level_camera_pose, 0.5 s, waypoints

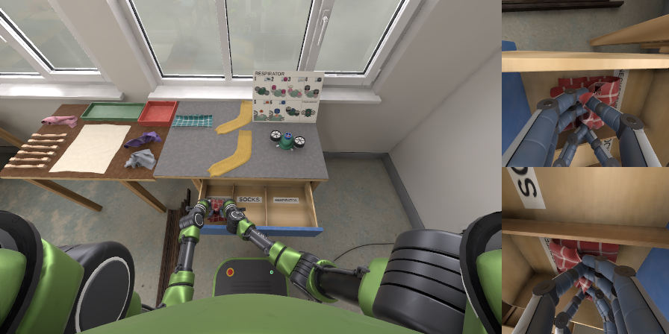R -149 945 326, -37 91 21, 4 23 -97, 0, tips 0 -5 146, 12 4 147, -12 4 148. L -221 943 324, 7 97 23, 8 -24 97, 0, tips 0 8 144, 12 -4 147, -12 -2 145. Base. Head 0 57. Camera 1601, 0 84 54, 100 0 0
R463736331463591521504523403000t500500500i500500500m500500500 L445736331507597523508476597000t500500500i500500500m500500500 B500500500 E500500

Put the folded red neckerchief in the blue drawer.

R463738330463591520504523403000t500504496i500499497m500496496 L445737330507597522508477597000t500488493i500511493m500506495
